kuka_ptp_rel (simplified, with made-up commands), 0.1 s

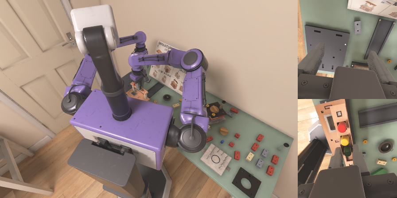R joints 118 -4 65 87 -35 -81 37, 420 105 169, 0 0 -100, 90 -43 0, 24. L joints 109 15 51 53 -27 -91 28, 653 176 165, 1 0 -100, -42 -91 0, 94. Torso joints 800. Base. Camera -181 -202 865, 58 24 -78, 33 -94 -5

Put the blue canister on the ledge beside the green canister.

R: PTP_REL {A1 0.59, A2 0.16, A3 0.35, A4 -0.05, A5 0.76, A6 -0.65, A7 0.03}
